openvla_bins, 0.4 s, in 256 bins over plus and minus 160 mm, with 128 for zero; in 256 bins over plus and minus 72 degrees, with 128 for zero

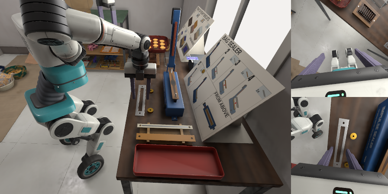R -22 -4 720, -1 75 66, 100 3 -3, 54. L -226 -426 927, -1 75 66, 67 49 -55, 128. Base. Camera 504, 1 -75 -66

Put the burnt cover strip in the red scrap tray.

152 88 98 128 128 128 108 128 128 128 128 128 128 255 128 128 128
